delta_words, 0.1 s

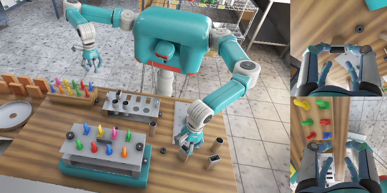R -257 626 841, 0 100 0, 81 0 58, 46, tips 0 -30 123, 30 0 123, 0 30 123, -30 0 123. L 215 694 417, 0 100 1, -100 0 7, 54, tips 0 34 123, 33 0 123, 0 -33 123, -33 0 123. Camera 810, 4 70 71, 100 -5 0

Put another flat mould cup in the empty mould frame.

R left 4 up 1 away 2 tipaway 0 open 1t500500500i500500500m500500500r500500500 L left 3 down 1 near 4 ccw 1 open 1t500500500i500500500m500500500r500500500
